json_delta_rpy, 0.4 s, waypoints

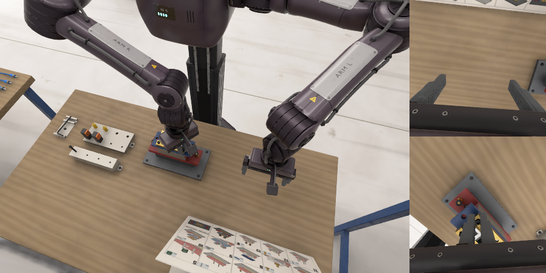R 403 89 151, 0 0 -100, 81 -59 0, 8. L 423 362 172, 0 0 -100, 1 -100 0, 110. Base. Camera 709 287 857, -46 -18 -87, -31 95 -3

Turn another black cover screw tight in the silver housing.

{"right": {"position": {"x": 2.6, "y": -4.0, "z": 0.2}, "rotation": {"roll": -0.1, "pitch": 0.0, "yaw": -40.7}, "grip": 0.00}, "left": {"position": {"x": -0.1, "y": 0.1, "z": 0.0}}, "base": {"forward": 0.1, "left": -0.1, "turn_left": 0.0}}
